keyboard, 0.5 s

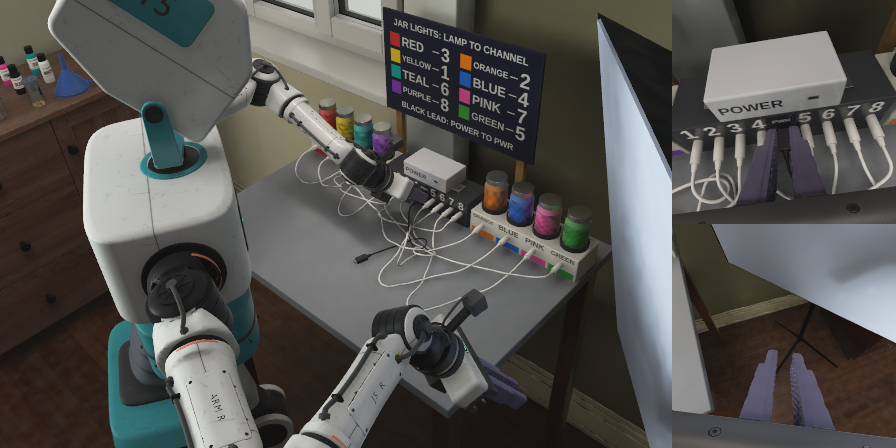R 188 848 632, 62 76 17, 27 0 -96, 17. L 112 974 1301, 52 70 49, 69 0 -72, 14. Base. Camera 1801, -5 62 78, 100 9 0

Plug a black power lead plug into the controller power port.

L> a1 s1 z15
